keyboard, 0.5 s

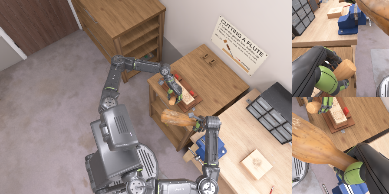R 259 1204 344, -28 90 -33, 30 41 86, 0, tips 15 47 121, 22 49 125, 5 43 122, -13 47 122, -27 47 109. L 150 1289 567, -16 92 -37, -89 4 46, 32, tips 15 -24 124, 21 -71 125, 4 -70 125, -13 -66 122, -28 -66 110. Base. Camera 2278, -2 91 42, 100 2 0

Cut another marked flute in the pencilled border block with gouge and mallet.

L> d4 f4 s1 x15
